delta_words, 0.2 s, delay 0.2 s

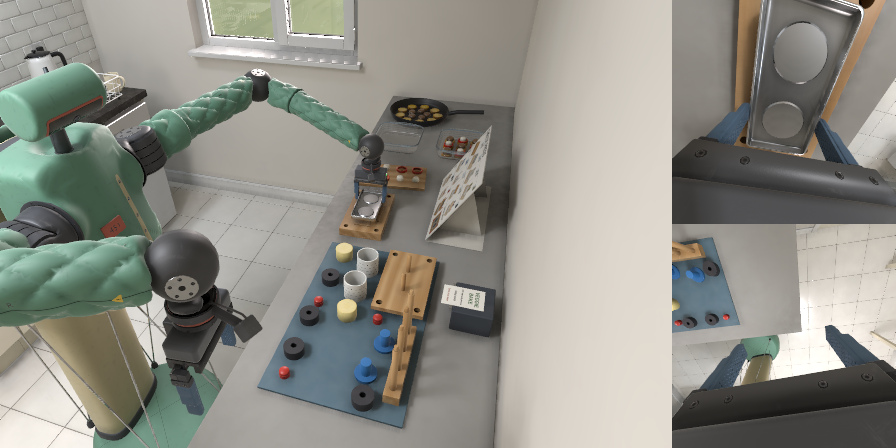R -197 588 429, 0 100 0, -21 0 -98, 110. L 103 974 1458, 0 100 0, -96 0 28, 90. Base. Camera 1900, -2 60 80, 100 3 0

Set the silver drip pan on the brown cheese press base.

R right 0 L down 11 tipaway 0 close 9 B500500500
